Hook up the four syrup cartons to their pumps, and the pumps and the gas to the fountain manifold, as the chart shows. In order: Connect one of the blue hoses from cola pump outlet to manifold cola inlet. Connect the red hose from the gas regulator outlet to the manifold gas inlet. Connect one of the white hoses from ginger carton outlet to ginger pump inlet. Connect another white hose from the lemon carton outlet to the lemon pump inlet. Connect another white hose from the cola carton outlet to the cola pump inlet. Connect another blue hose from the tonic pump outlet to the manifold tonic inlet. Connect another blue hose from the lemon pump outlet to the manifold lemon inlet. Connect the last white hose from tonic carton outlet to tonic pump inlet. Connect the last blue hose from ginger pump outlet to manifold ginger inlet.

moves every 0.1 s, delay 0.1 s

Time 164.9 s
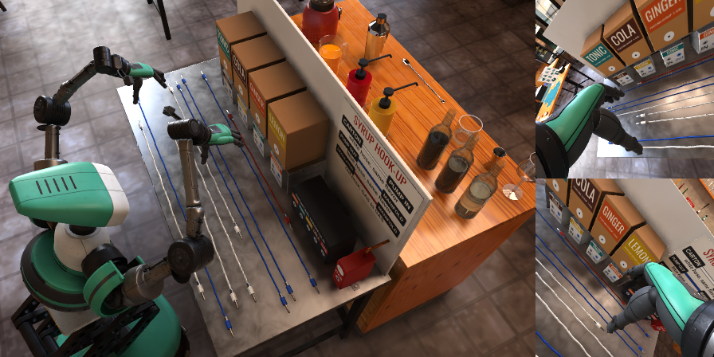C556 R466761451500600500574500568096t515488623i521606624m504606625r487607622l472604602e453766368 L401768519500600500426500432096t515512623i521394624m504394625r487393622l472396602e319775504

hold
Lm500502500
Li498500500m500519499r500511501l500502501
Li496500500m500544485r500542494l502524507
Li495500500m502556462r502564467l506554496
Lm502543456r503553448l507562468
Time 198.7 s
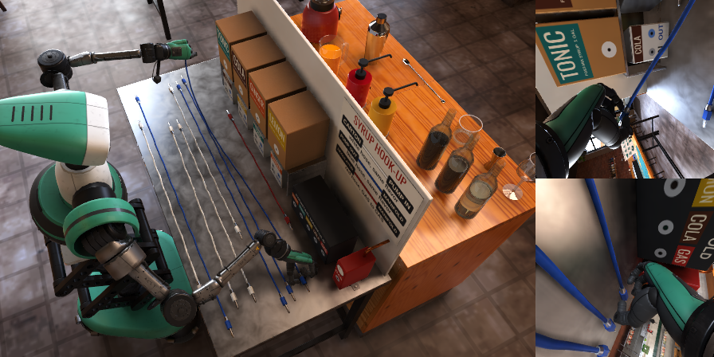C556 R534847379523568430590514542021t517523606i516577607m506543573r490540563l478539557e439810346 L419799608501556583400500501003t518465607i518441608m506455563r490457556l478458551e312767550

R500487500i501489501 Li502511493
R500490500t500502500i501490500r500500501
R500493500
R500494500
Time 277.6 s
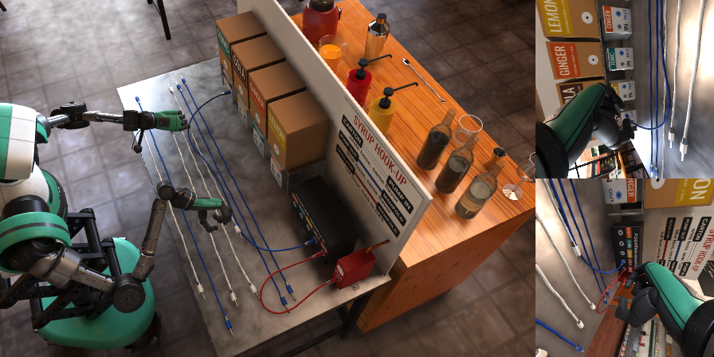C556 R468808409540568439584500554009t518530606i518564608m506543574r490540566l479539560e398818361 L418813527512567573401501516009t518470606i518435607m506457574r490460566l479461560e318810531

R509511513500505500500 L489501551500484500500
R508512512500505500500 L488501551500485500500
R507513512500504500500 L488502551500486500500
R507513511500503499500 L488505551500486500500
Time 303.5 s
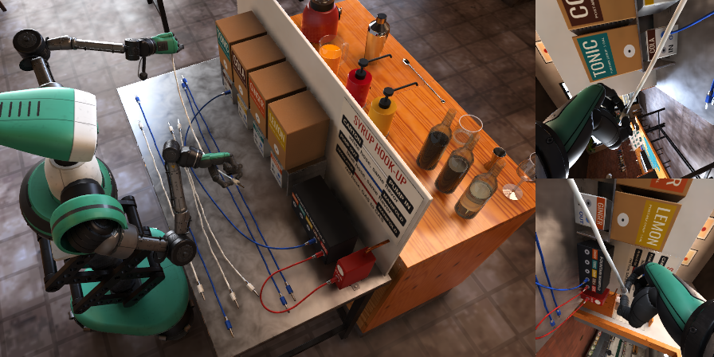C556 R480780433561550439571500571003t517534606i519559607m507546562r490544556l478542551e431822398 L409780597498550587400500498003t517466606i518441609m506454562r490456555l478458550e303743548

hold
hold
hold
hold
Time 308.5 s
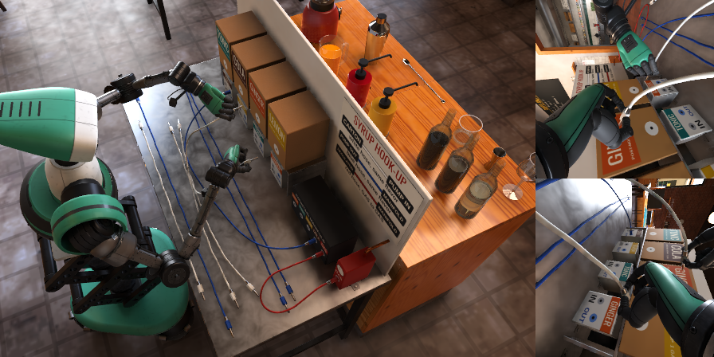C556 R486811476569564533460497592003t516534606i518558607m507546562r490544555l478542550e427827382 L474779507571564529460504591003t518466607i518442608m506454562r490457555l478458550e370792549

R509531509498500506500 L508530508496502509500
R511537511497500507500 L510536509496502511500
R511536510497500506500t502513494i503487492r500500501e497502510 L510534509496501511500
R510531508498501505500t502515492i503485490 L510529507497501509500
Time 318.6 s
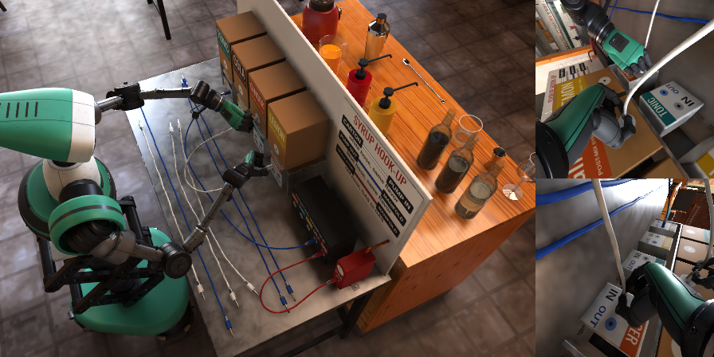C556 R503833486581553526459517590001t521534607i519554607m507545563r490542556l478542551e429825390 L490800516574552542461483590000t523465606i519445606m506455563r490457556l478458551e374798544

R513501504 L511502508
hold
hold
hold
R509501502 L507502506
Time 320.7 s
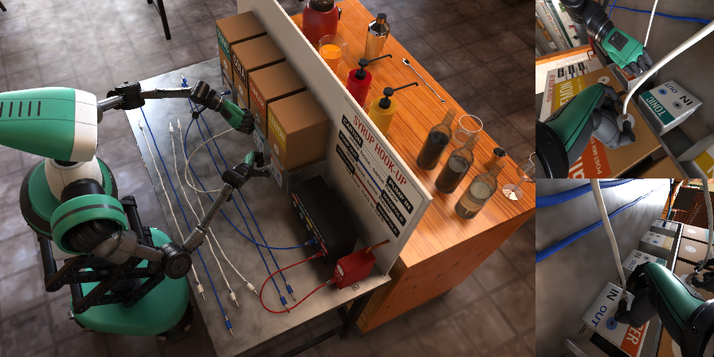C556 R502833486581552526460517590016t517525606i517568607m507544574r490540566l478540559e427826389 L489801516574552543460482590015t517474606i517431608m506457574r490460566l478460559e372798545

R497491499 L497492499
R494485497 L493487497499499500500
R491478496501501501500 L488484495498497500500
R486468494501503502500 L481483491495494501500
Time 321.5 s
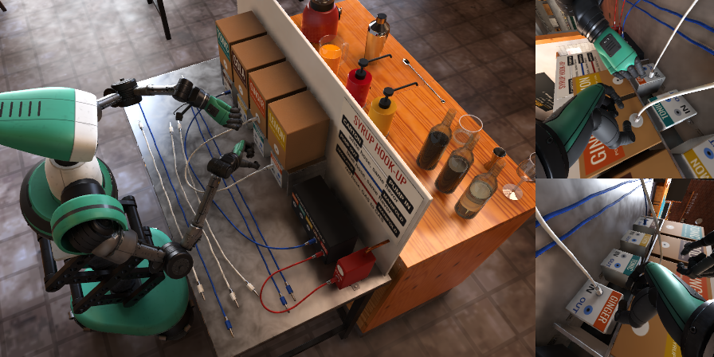C556 R492811481580556521467512594016t517525606i517568607m507544574r490540566l479539560e429825389 L475790511566558548446493584015t517474606i517432608m506457574r490460566l478460559e369797547

R478453490505512507500 L476490490492489501500
R478452490505513508500e513485515 L486494494496493501500
R479456490504512507500e517480511
R487473493503507504500e512486506
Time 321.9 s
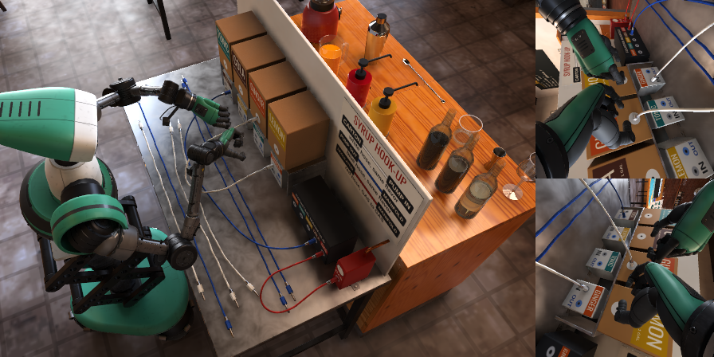C556 R482791476577563512483502599016t517525606i517568607m507544574r490540566l479539560e432821395 L466787507558564550435500576015t517474606i517432608m506457574r490460566l478460559e368797548

R496491497501503502500
hold
hold
B499500500
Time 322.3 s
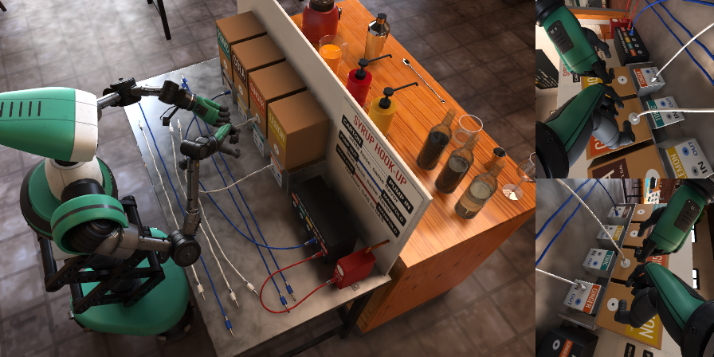C556 R480787475576565510488500599016t517525606i517568607m507544574r490540566l479539560e435818396 L466787507558564550435500576015t517474606i517432608m506457574r490460566l478460559e368797548

B491500500
B477501500
L496497498 B462501500
R493495498 B452501500
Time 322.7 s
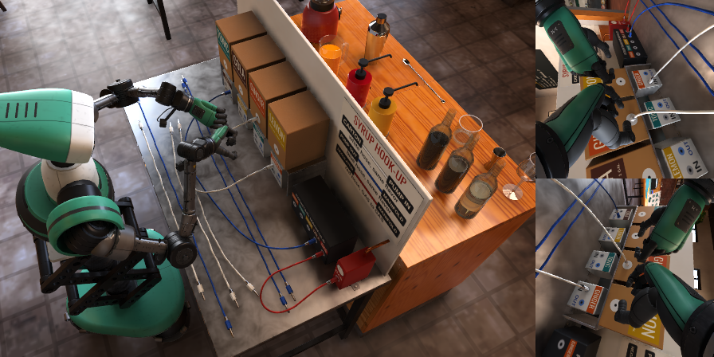C556 R476788473575565509488500599016t517525606i517568607m507544574r490540566l479539560e431818394 L462788505558565550435499576015t517474606i517432608m506457574r490460566l478460559e364797546

B448502500
B451502500
B461501500
B475500500
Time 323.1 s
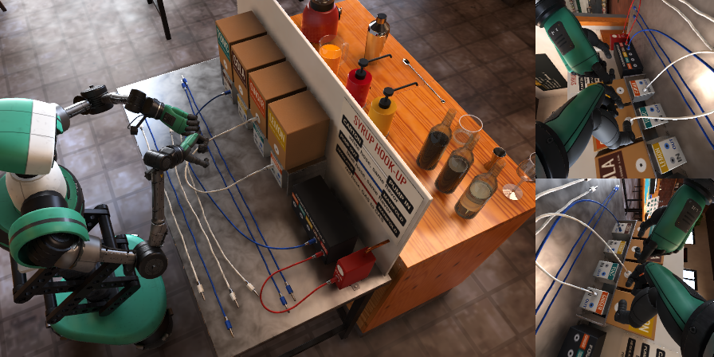C556 R453786464576564510487500599016t517525606i517568607m507544574r490540566l479539560e411818386 L439786496558564550435500576015t517474606i517432608m506457574r490460566l478460559e344796538

hold
hold
hold
hold
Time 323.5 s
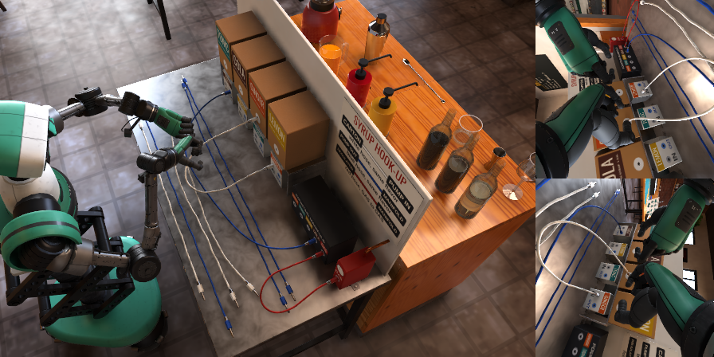C556 R451787463576565510488500599016t517525606i517568607m507544574r490540566l479539560e405818384 L437787495558564550435499576015t517474606i517432608m506457574r490460566l478460559e338797536

hold
hold
hold
hold
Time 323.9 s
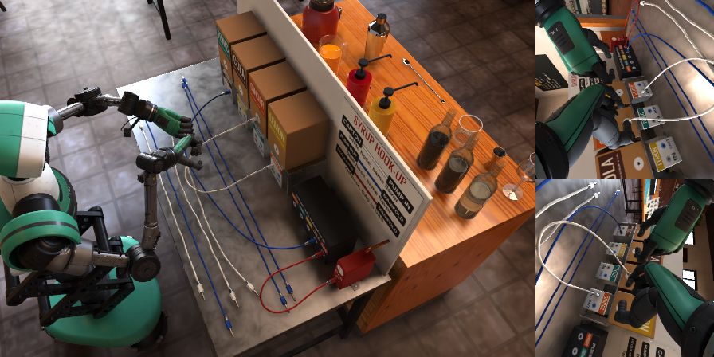C556 R450787463576565510488500599016t517525606i517568607m507544574r490540566l479539560e405818384 L436787495558564550435500576015t517474606i517432608m506457574r490460566l478460559e338796536

hold
hold
Re502498497
Re509491487
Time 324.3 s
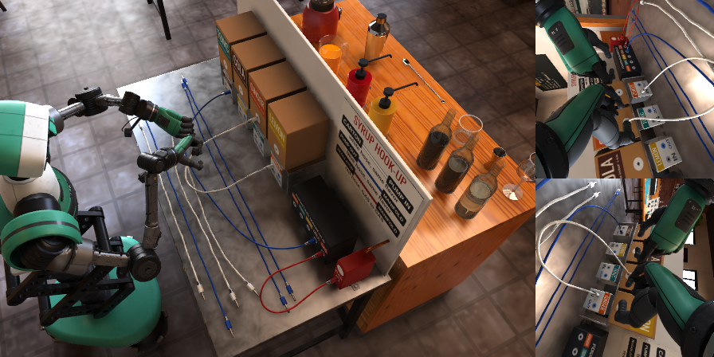C556 R450787463576565510488500599016t517525606i517568607m507544574r490540566l479539560e405818384 L436787495558564550435500576015t517474606i517432608m506457574r490460566l478460559e338797536

Re515485478
Re517481475
Re516479475
Re512481479
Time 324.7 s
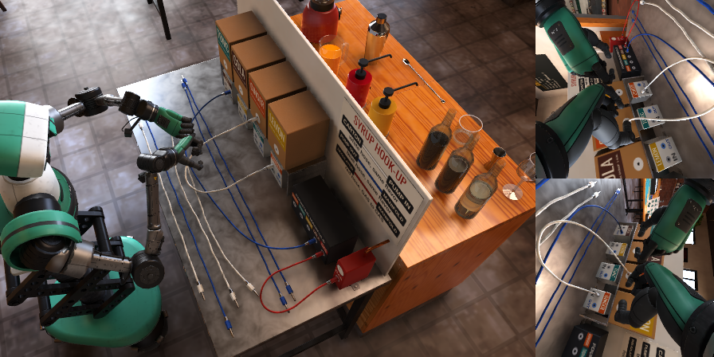C556 R450787463576564509488500599016t517525606i517568607m507544574r490540566l479539560e411812376 L436787495558564550435499576015t517474606i517432608m506457574r490460566l478460559e338797536

R500500499
hold
hold
hold
R504505485500508500500t500502500i500499500 L495505507500494500500t500499500i500501500
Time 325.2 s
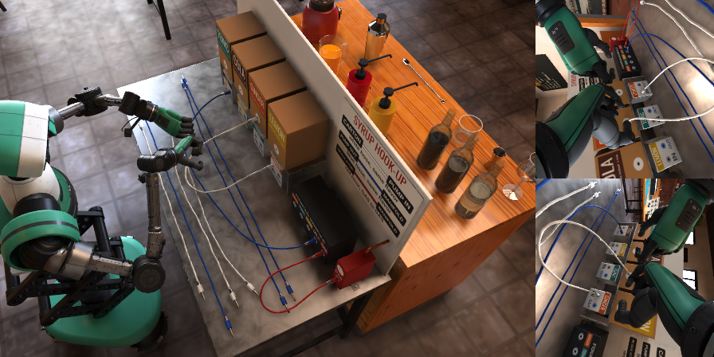C556 R450787463576565510487500599016t517525606i517568607m507544574r490540566l479539560e414807371 L436787495558564550435499576015t517474606i517432608m506457574r490460566l478460559e338796536

R507510471500515500500i500498500 L490510515499489500500i500502499
R508512465500517500500t501509497i501491497m500500498r500501498l500500498 L489513518499487500500t501492497i502509497m500500498r500500498l501500499
R508512465501518501500t501503500i501497500m500500501r500501500l500501500 L489513518500486500500t500497500i500503500m499500500r500500499l500501501
R509513465500518501500t501507498i501494498m500500499r500501499l500500499 L489513518500486501500t501493498i501506498m500500499r500500499l500500499
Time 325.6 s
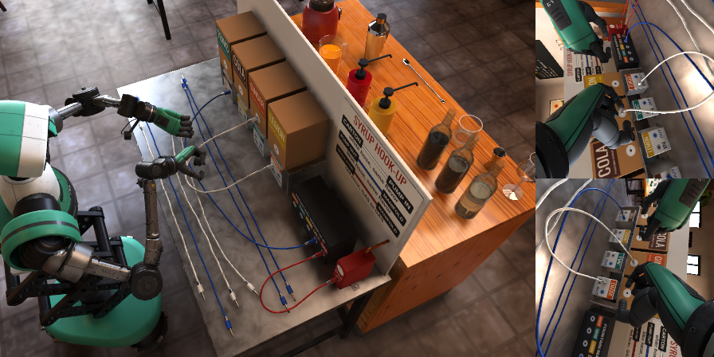C556 R452790454576565499501500600013t517527606i517567607m507544574r490540566l479539560e412809365 L434790499553565555427500569014t517473606i517433607m506457574r490460566l478460559e334798537

R509513465500518500500t500497502i499502502m500500501r500500501l500500501 L489512518499487501500t499503501i499498502m500500501r500500501l500500501
R509513465500518500500t500500499i500497500 L489513518499487500500t500500499i500503500r501500500
R508513465500518501500t500497501i500503501 L489513518500486500500t500503502i500498502r500500501
R509513466500518501500 L489513518500486501500t500501501
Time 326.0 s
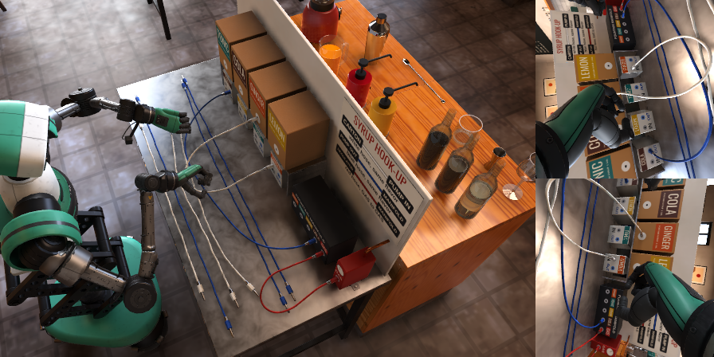C556 R456796438573566480528498596007t518531606i518562607m507544573r490540565l479539559e408812356 L428796508540566564415501553007t517469605i518437607m506457573r490460566l478461559e330800538

R510512466500518500500 L490512518500487501500
R509512465499518500500 L490513518500487500500
R509513465499518501500 L489513519500486500500i499499500
R509513465500518501500 L489513519499486501500
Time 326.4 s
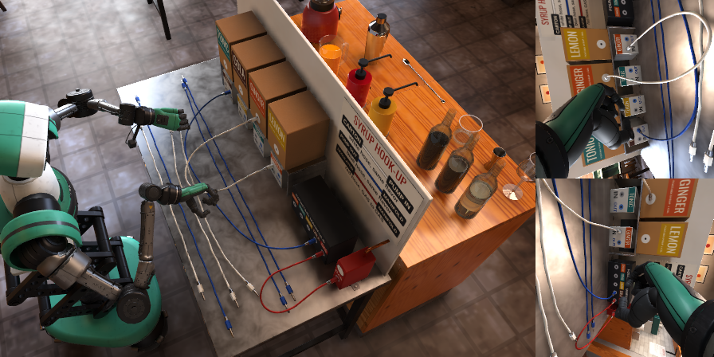C556 R461802420563567459555499583009t518530606i518565607m507544574r490540566l479539560e405813349 L423802517525566571405501532009t517470606i518436608m506457574r490460566l479461560e326801538

R510512465500518500500 L490512518499487501500
R510512465500518500500 L490512518500487500500
R510513465500517500500 L489513519500487500500
R510515464500516501500 L489515519500487501500
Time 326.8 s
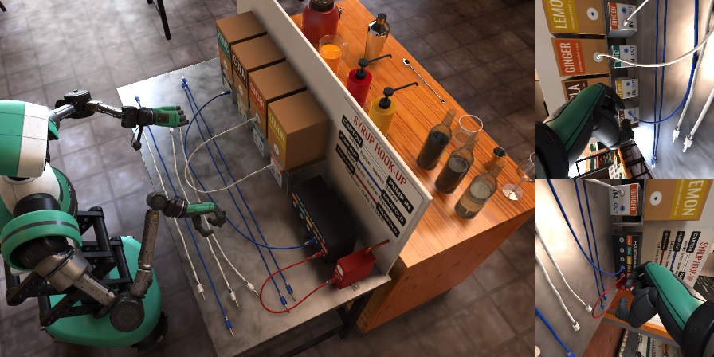C556 R464808404549568445576499565009t518530606i518565607m507544574r490540566l479539560e401813343 L418808525510567573401501512010t517470606i517435608m506457574r490460566l479461560e324803538

R510516463500516500500 L489516519500488501500
R510518463499514500500 L489518520500490500500
R510521462499511500500 L488521520499491500500
R510524461500509500500 L487524521499493500500
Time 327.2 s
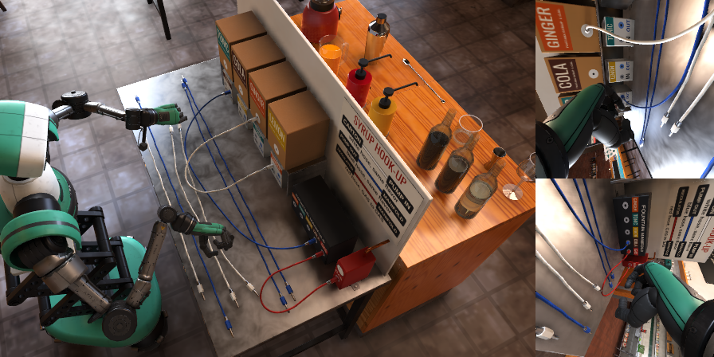C556 R468815388534568435589499546009t518530606i518565607m507544574r490540566l479539560e397813337 L412815534496568574400500494010t517470606i517435608m506457574r490460566l479461560e319804538

R510526460500508500500e484493476 L487526521500494500500e481497505
R510527460500507500500e485491477 L487528521500494500500
R509526462500506500500 L488527520500495500500
R505516477500504500500 L492516512
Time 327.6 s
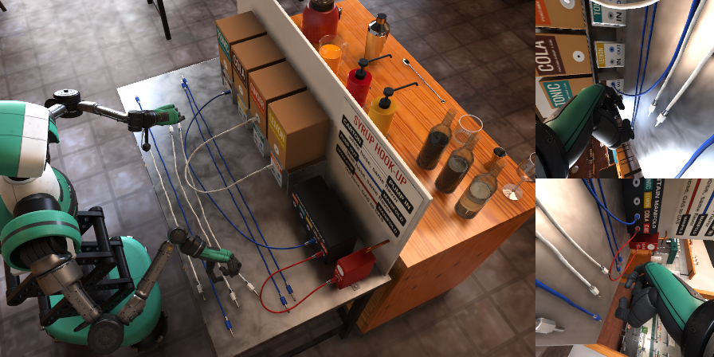C556 R473827370525568431594500534009t518530606i518565607m507544574r490540566l479539560e390810327 L406827543489568572401500484010t517470606i517435608m506457574r490460566l479461560e311804540

R501505492 L497505504
hold
hold
R502509502499496503500 L498512499500499501500
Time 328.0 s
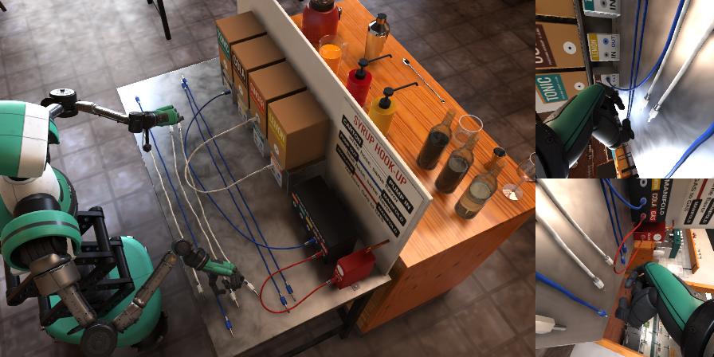C556 R474831364523568431595500531009t518530606i518565607m507544574r490540566l479539560e387809324 L404831546487568572402500482010t517470606i517435608m506457574r490460566l479461560e308803540

R504518503498493506500 L495524499500498501500
R504521502497493507500 L495527499500498500500
R503519502497493506500 L496524499500498500500
R502517502498494505500 L496520499
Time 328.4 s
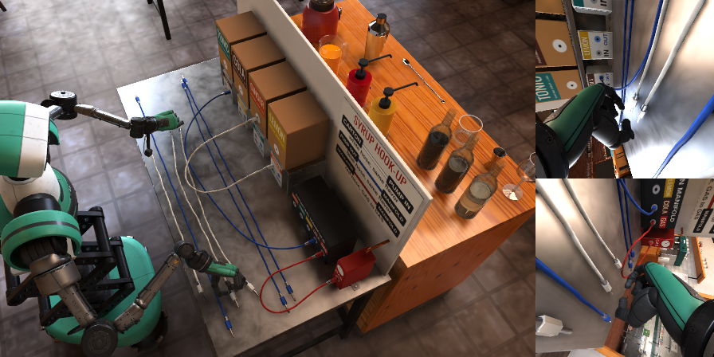C556 R475837365523568430592507538009t518530606i518565607m507544574r490540566l479539560e387810325 L403839546485568572402500480010t517470606i517435608m506457574r490460566l479461560e307806539

R502515502499496504500 L497514499
R501512501499497502500 L494508498
R500510500500498501500 L492505498499500502500
R500509500 L494507499498500507500
